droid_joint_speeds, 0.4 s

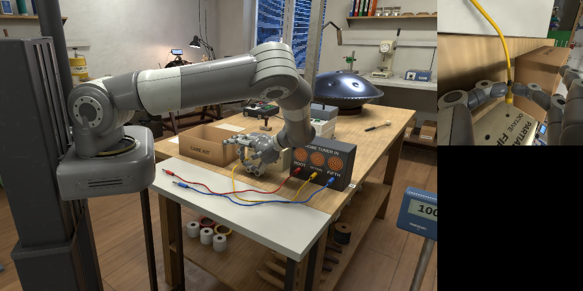R joints 23 74 51 91 -23 65 -132, 498 298 40, -49 63 -61, -37 48 80, 5, tips 0 -16 157, 30 95 176, 0 12 159, -30 98 175. Torso joints 830. Base. Camera 172 -726 522, 20 91 -36, 98 -22 0

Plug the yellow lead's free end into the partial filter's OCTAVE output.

[-0.07, 0.03, 0.00, -0.12, -0.01, 0.06, 0.00, 1.00, 0.000, 0.000, 0.000, 0.000, 0.000, 0.000, 0.000, 0.000, 0.000, 0.000, 0.000, 0.000, 0.000, 0.000, 0.000, 0.000]
